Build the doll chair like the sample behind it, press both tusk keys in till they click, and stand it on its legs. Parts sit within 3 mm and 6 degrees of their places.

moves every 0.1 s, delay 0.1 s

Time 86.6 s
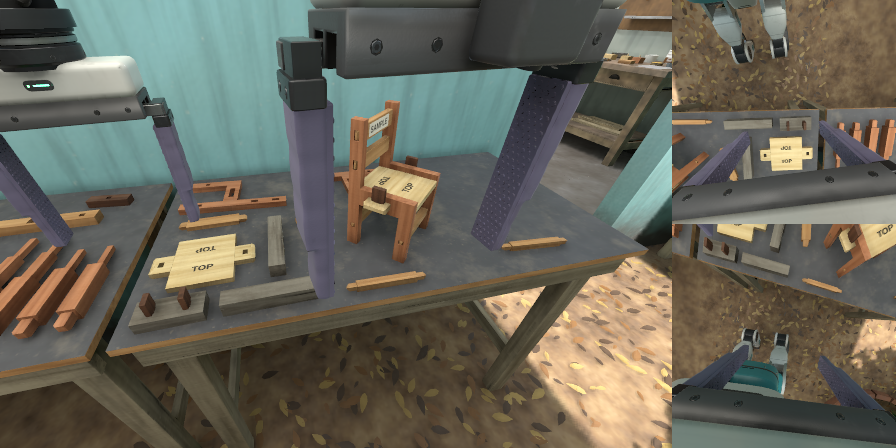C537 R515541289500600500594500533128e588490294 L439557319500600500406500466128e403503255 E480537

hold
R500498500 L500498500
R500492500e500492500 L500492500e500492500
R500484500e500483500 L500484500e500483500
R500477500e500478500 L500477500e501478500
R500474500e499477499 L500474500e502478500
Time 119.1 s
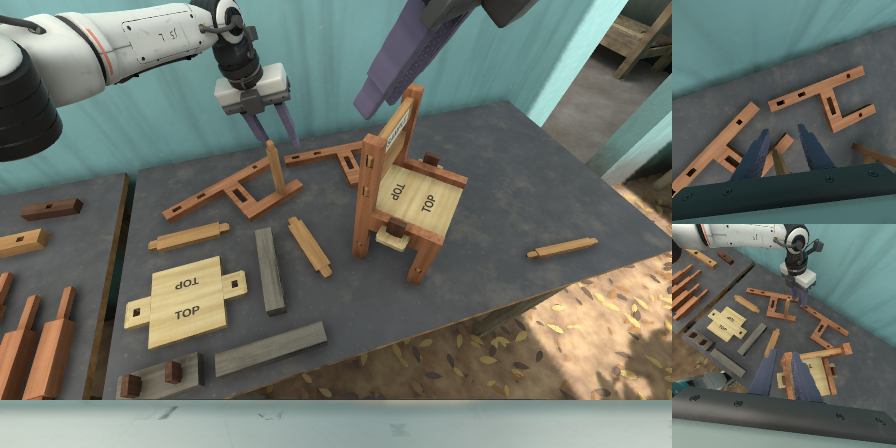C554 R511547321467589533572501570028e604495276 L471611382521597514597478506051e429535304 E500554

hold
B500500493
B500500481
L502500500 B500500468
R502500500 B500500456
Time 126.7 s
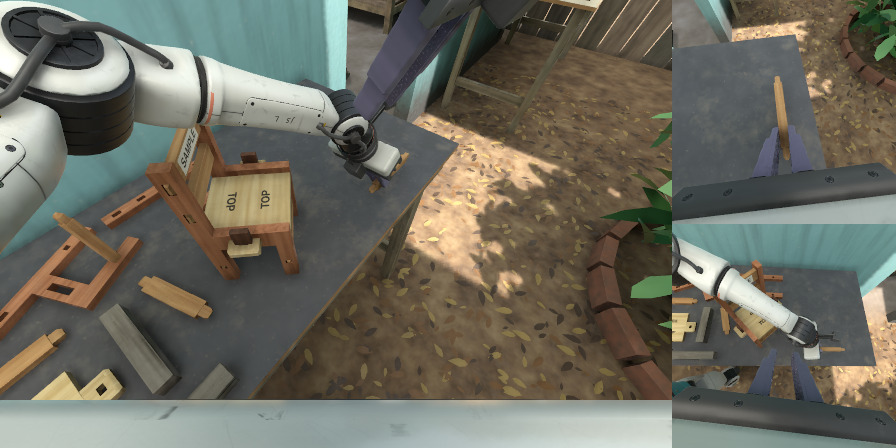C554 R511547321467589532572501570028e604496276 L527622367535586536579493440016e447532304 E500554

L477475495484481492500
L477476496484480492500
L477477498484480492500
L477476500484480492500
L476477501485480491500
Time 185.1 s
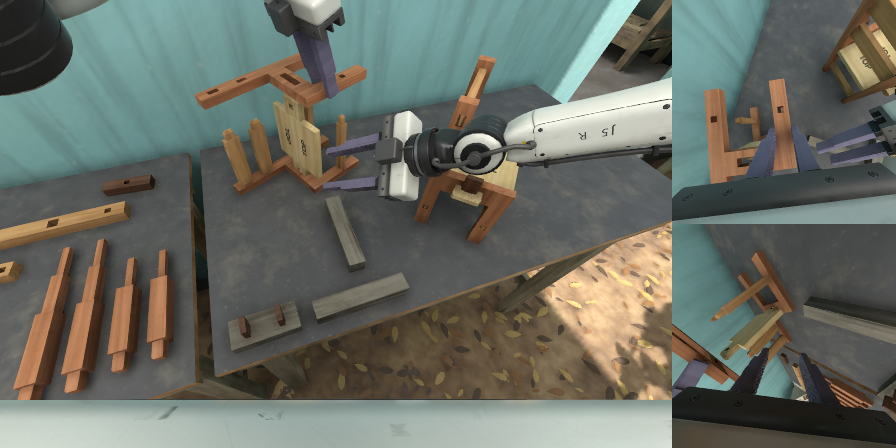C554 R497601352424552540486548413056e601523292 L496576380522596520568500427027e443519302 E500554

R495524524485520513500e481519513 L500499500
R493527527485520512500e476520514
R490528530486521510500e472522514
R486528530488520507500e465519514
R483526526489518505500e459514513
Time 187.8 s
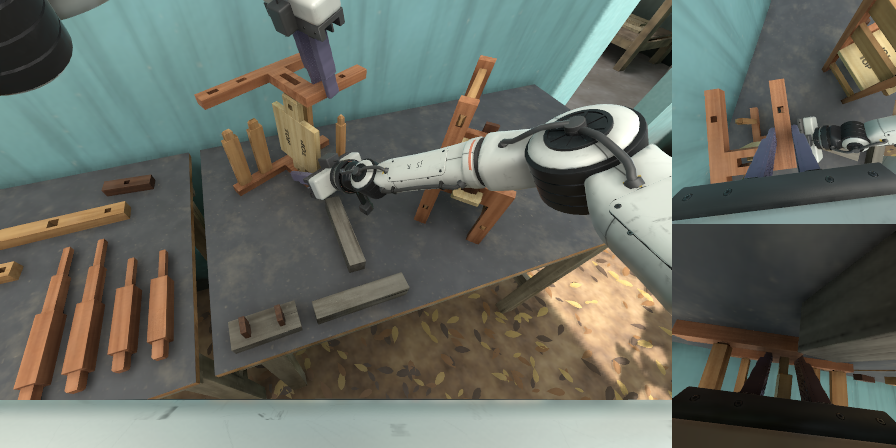C554 R478633385442552563426500432039e563552304 L496576380522596520568500427027e443519302 E500554

R500499500500500500490
hold
hold
hold
hold
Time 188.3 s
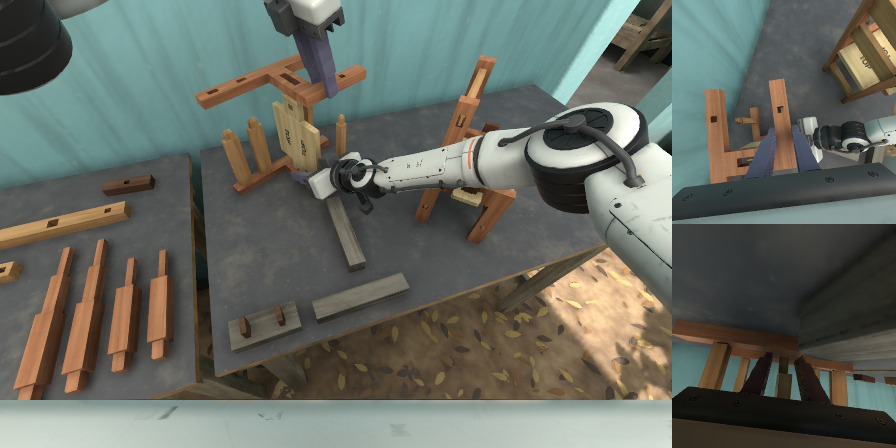C554 R478633385442552563426500432039e562552304 L496576380522596520568500427027e443519302 E500554

hold
hold
hold
R500499500
hold
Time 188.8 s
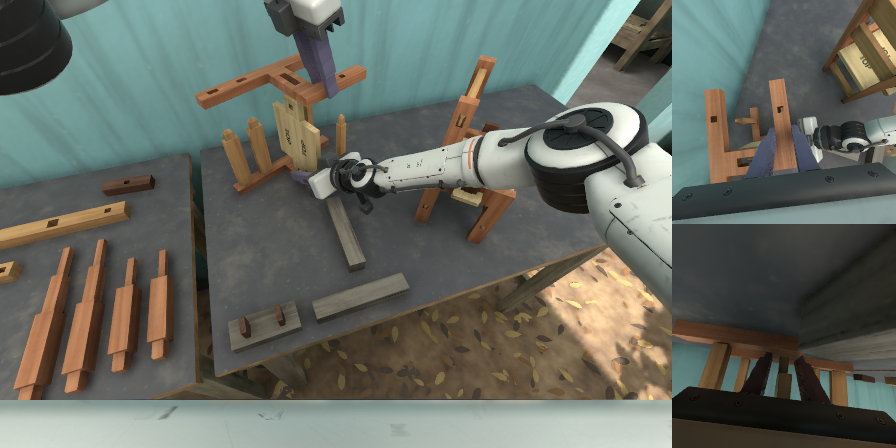C554 R478633385442552563426500432039e562552304 L496576380522596520568500427027e443519302 E500554

hold
hold
hold
R500494500
R500490500
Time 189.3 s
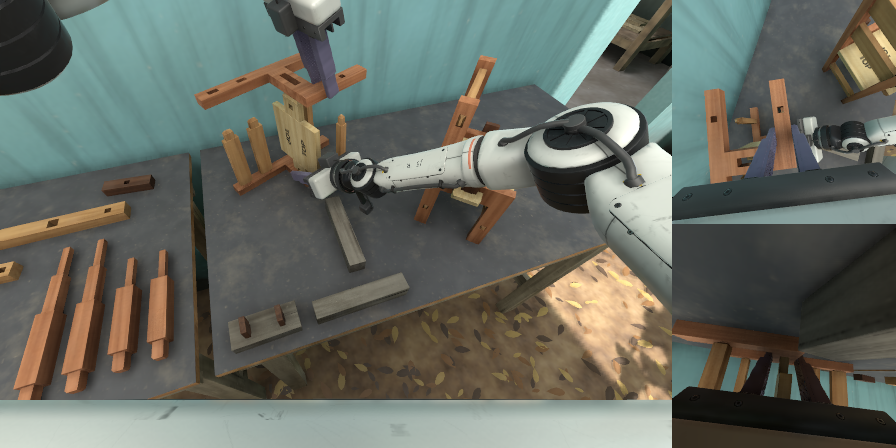C554 R478633385442552563426499432039e562552304 L496576380522596520568500427027e443519302 E500554

R501488501
R500487501
R501487500
R500488500501501500500
R500493500
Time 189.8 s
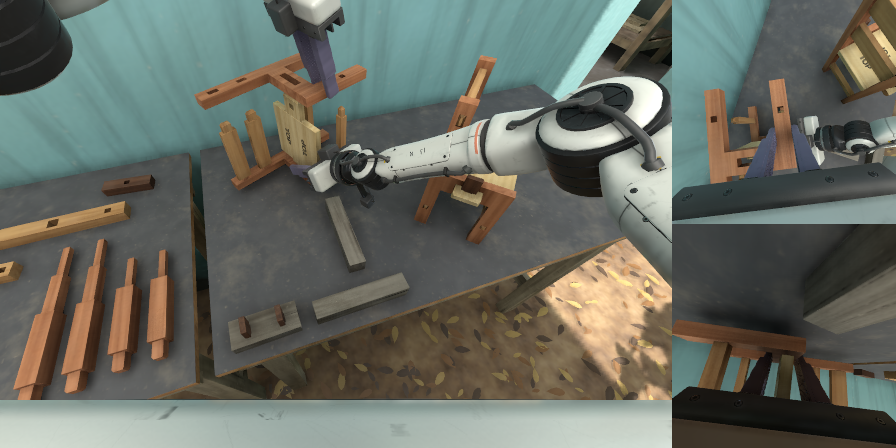C554 R478627385442553562426500432039e563546304 L496576380522596520568500427027e443519302 E500554

hold
hold
hold
hold
hold
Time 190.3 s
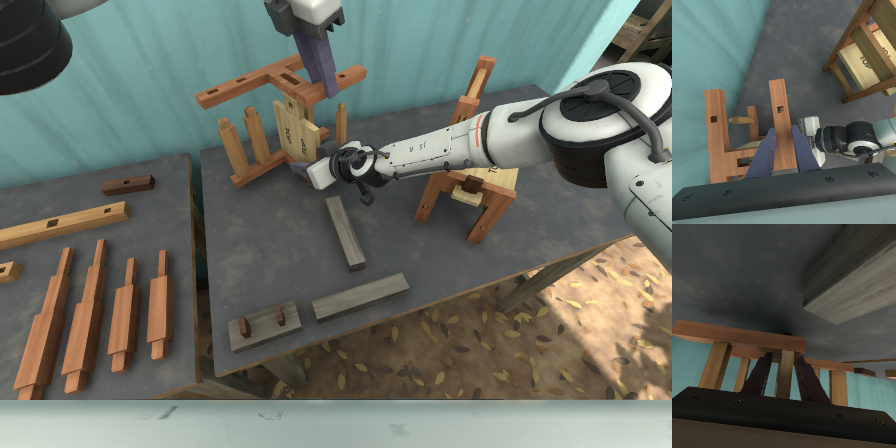C554 R478626385443553563426500433039e562544305 L496576380522596520568500427027e443519302 E500554

hold
hold
hold
hold
hold
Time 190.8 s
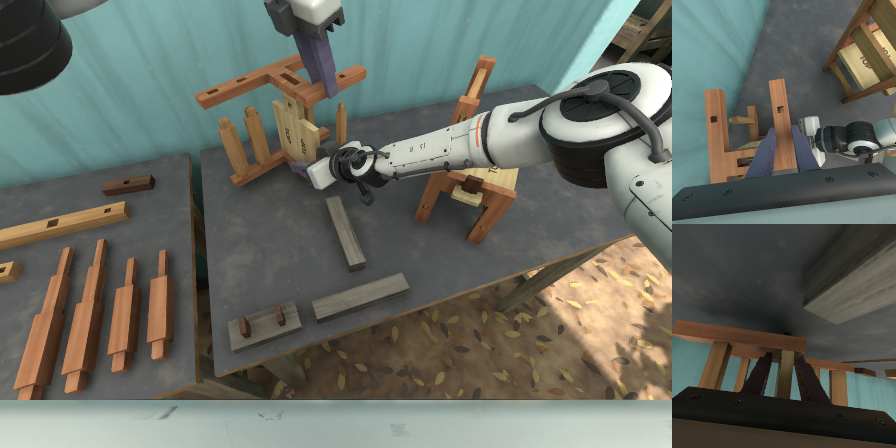C554 R478626385443553563426500433039e562544305 L496576380522596520568500427027e443519302 E500554

L499503499500500500500
L499508499500501500500
L499510500500501500500
L500510500
L500511499
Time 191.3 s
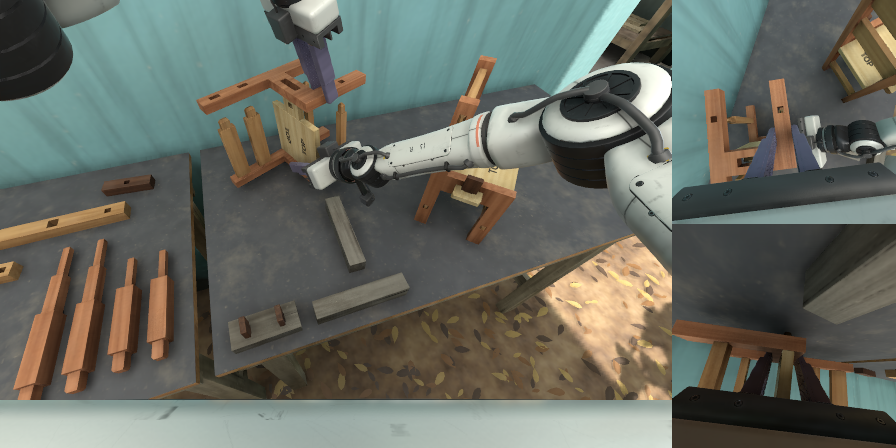C554 R478626385443553563426500433039e562544305 L496579380522595519567499426027e442521302 E500554

L500513499
L499515500
L499515500
L500513500
R500497500 L500511499
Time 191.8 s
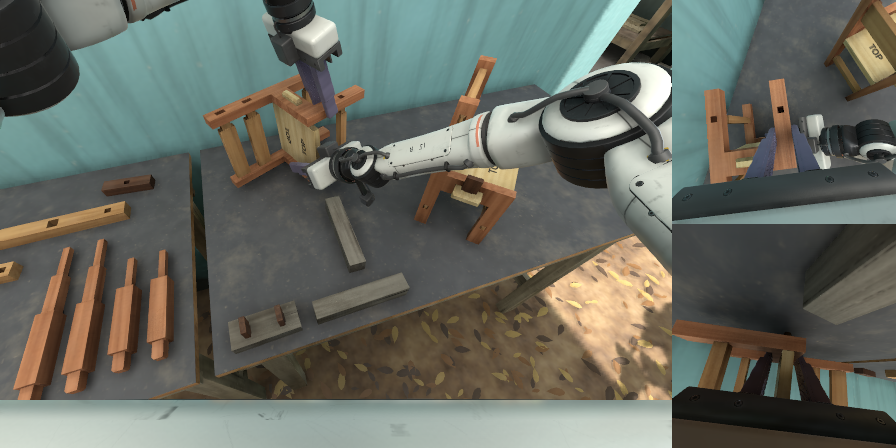C554 R478626385443553563426500433039e562544304 L496587380522595520567499426027e441524303 E500554

L500506499
hold
hold
hold
L500500500500500500512
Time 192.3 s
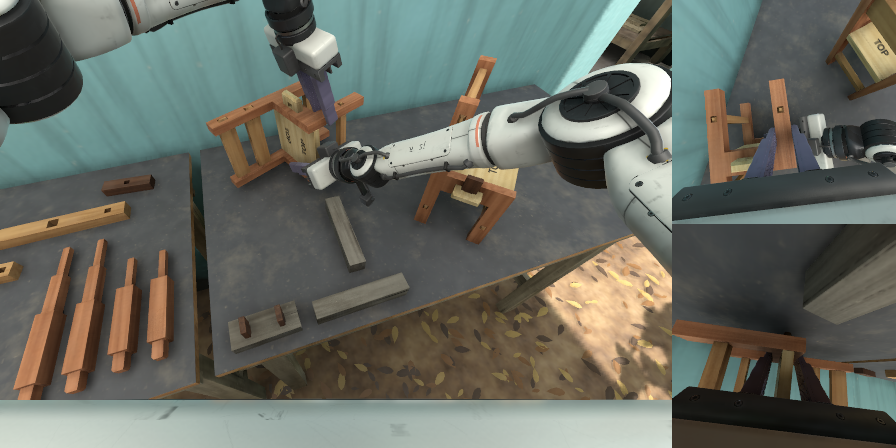C554 R478626385443553563426500433039e562544305 L496591380522595520567499426027e440526303 E500554

hold
hold
hold
hold
hold
L500495499
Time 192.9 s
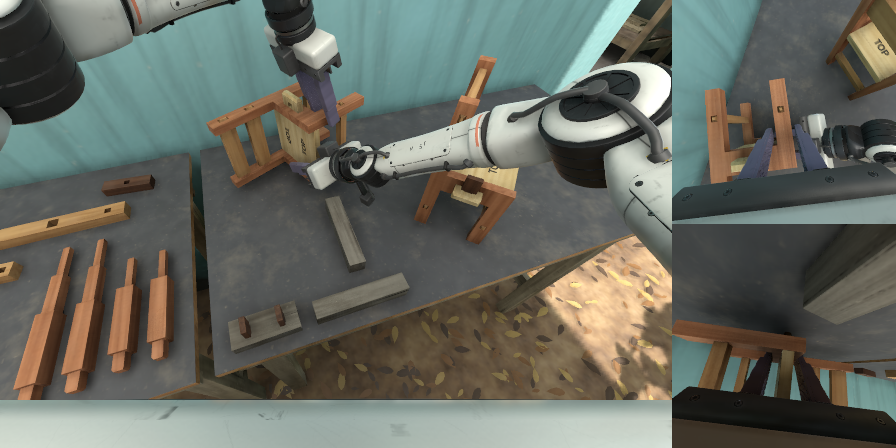C554 R478626385443553563426500433039e562544305 L496591380523595519567499426039e440526303 E500554

L499486498
L496476495500499500500
L492468492499498500500
L484468482498494500500
L474475468496488500500
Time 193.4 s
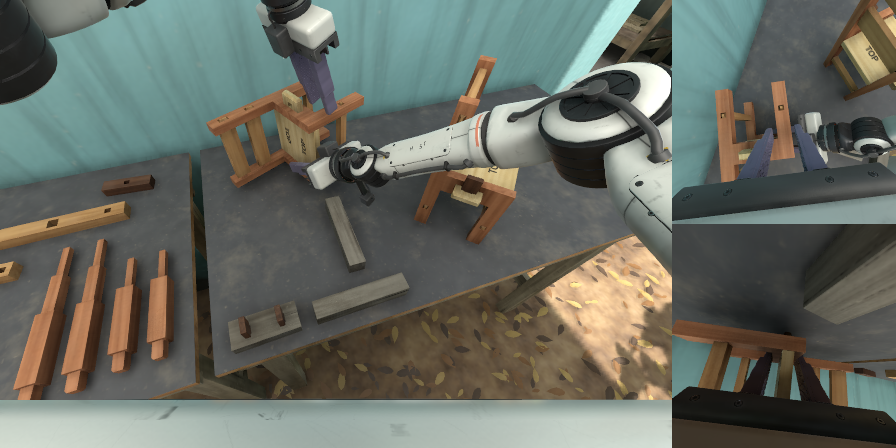C554 R478626385443553563426500433039e562544305 L494581378522596519568499427039e438520302 E500554

L469488457495484501507e452474483
L472503450494482502500
L478515446493482502500
L482521446494482502500
R499493499501500501500 L485525446494481502500
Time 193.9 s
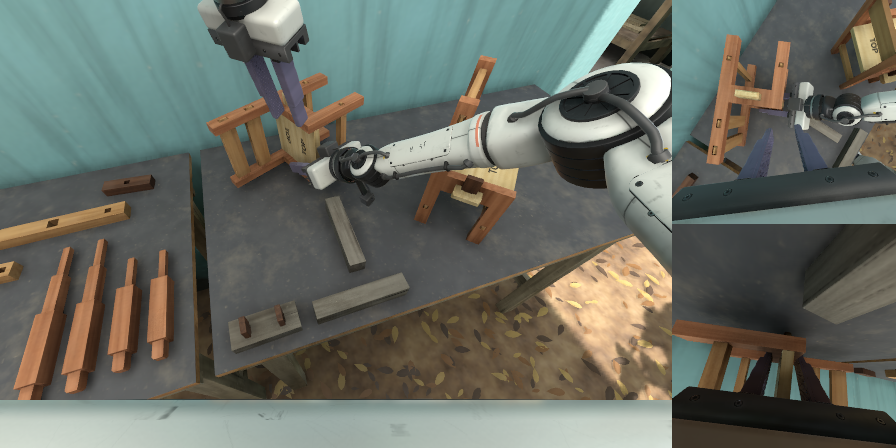C554 R478626385443553563426500433039e562544305 L480577355515597517587495450039e414509293 E500554

R498486499500500502500 L486527446494481502500
R494479497499501503500 L487528446494482502500e485494488
R486475494496503506500 L488527447494482502500
R477475489493505509500 L488526446494482502500
R472475487492506512500 L487526447495482502500
